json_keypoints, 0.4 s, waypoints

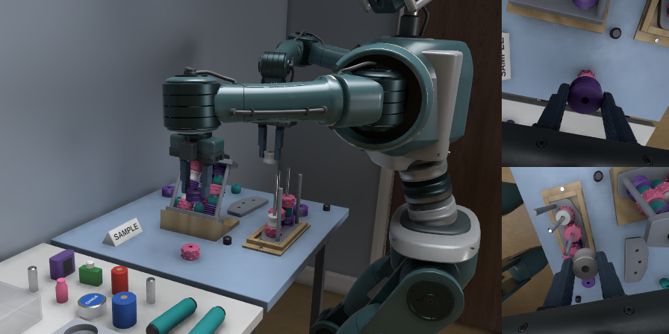R 317 -27 208, 0 0 -100, 100 -8 0, 28. L 426 149 151, 2 0 -100, -100 9 -2, 41. Base. Camera -58 1092 510, 34 -90 -28, -93 -36 4
{"right": {"points": [317.4, -27.2, 327.8, 292.8, -25.0, 207.9, 341.0, -28.8, 207.7]}, "left": {"points": [423.9, 149.1, 270.5, 395.5, 151.6, 150.0, 456.0, 146.2, 151.0]}, "base": [0.0, 0.0, 0.000]}

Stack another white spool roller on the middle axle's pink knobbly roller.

{"right": {"points": [289.4, -19.2, 320.0, 271.5, -17.7, 200.0, 306.6, -20.4, 199.9]}, "left": {"points": [423.6, 149.4, 270.6, 402.3, 151.3, 150.3, 448.7, 147.1, 151.0]}, "base": [-0.2, -0.2, 0.000]}
